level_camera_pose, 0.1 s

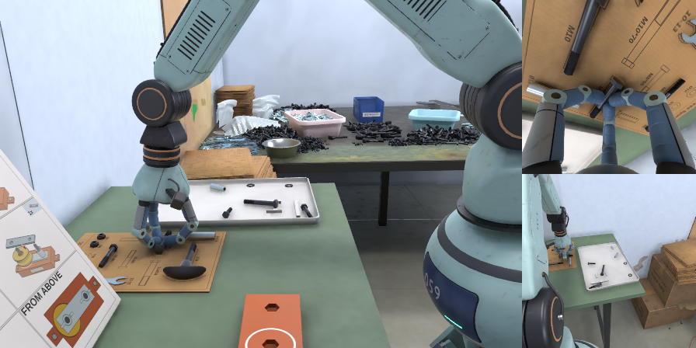R -189 345 698, -12 99 0, -99 -12 2, 6, tips 0 -16 133, 7 5 133, -7 5 133. Base. Camera 351, -1 30 95, 100 3 0
R453586425488599500401488502006t500500500i500500500m500500500 B500500500

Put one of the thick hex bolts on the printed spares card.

R453586425488599500401488502010t500497500i503501500m497502500
